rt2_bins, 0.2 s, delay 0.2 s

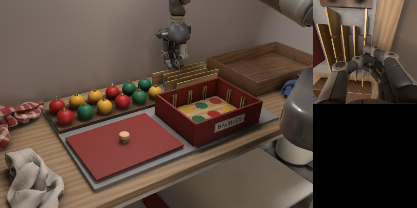R 674 -379 91, -5 2 -100, 90 -44 -5, 0, tips 0 -5 173, 30 2 175, 0 10 178, -30 2 175. Base. Camera 92 783 628, 44 -75 -49, -86 -52 3

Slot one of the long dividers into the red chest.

0 127 129 149 122 117 128 255 128 128 128 128 128 128 128 128 128 128 128 128 128 128 128
